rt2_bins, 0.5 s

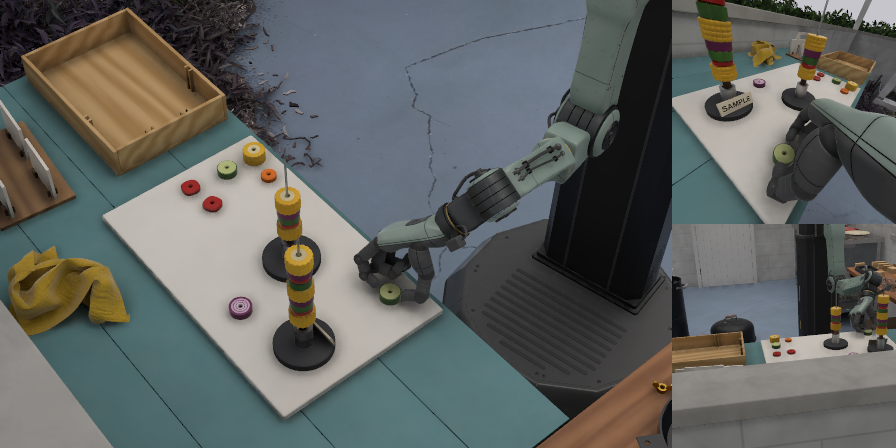R 578 -89 775, 41 7 -91, 17 -99 0, 27, tips 22 24 129, 22 87 131, 8 53 90, -13 48 80. Camera 1543 618 2275, -51 -43 -74, -64 77 -1

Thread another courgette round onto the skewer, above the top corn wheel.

0 129 128 121 128 128 128 217 128 132 128 129 123 128 128 128 128 128 128 128
